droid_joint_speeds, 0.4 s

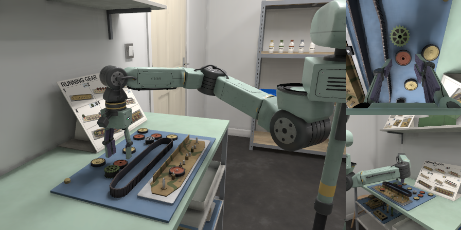R joints 41 102 -84 95 -78 95 -36, 749 64 58, 0 0 -100, 100 1 0, 56. Torso joints 618. Base. Camera 303 706 417, 35 -89 -29, -93 -37 -1

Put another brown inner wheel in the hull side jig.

[0.01, -0.06, -0.06, 0.04, -0.06, -0.06, 0.01, 0.54, 0.000, 0.000, 0.000, 0.000]
